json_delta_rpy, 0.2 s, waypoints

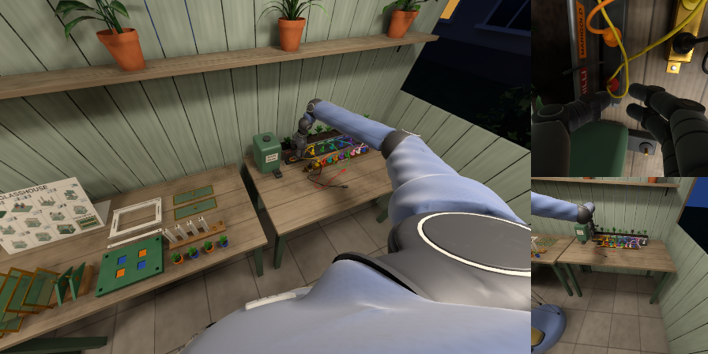R 876 -576 948, 20 -1 -98, -98 3 -20, 21, tips 0 -22 177, 15 21 178, -15 21 178. Base. Camera 129 -41 1734, 61 -26 -75, -40 -92 0

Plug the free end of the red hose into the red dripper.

{"arm": {"position": {"x": 1.6, "y": -0.2, "z": -20.1}, "rotation": {"roll": 0.4, "pitch": 0.1, "yaw": -0.5}, "thumb": {"thumb_x": 0.0, "thumb_y": -0.3, "thumb_z": 0.1}, "index": {"index_x": 0.0, "index_y": 0.0, "index_z": 0.4}, "middle": {"middle_x": 0.0, "middle_y": -0.2, "middle_z": 0.4}}}
